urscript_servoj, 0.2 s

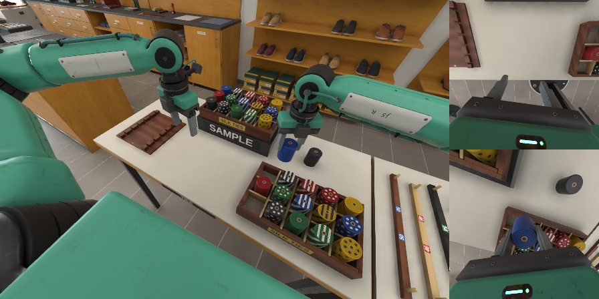R joints 96 18 -89 97 -85 92 -125, 549 9 175, 0 0 -100, 42 -91 0, 49. L joints 122 69 -107 127 107 -94 42, 430 319 235, 0 0 -100, -26 -97 0, 70. Torso joints 613. Base. Camera 127 36 563, 61 29 -74, 43 -90 0
servoj([1.6674, 0.3064, -1.5560, 1.6883, -1.4812, 1.6043, -2.1880]) # right
rq_move(143) # right
servoj([2.1374, 1.2071, -1.8709, 2.2244, 1.8593, -1.6341, 0.7318]) # left
rq_move(94) # left
set_torso([0.613])
set_base([0.000, 0.000, 0.0000])

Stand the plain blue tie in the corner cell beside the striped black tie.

servoj([1.6614, 0.2721, -1.5614, 1.7390, -1.4847, 1.5900, -2.3505]) # right
rq_move(163) # right
servoj([2.1395, 1.2058, -1.8694, 2.2230, 1.8622, -1.6363, 0.7320]) # left
set_torso([0.612])
set_base([0.000, 0.000, 0.0002])
